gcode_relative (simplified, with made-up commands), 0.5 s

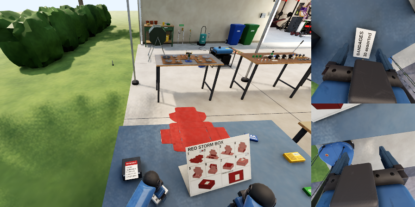R 298 -429 930, 11 -11 -99, -1 -99 11, 94. L 453 -68 830, 13 -16 -98, -78 -62 0, 84. Base. Head -8 36. Camera 117 -11 1698, 80 -11 -59, -13 -99 0

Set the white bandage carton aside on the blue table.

T2 G91 G1 X5.3 Y-6.4 Z-24.7
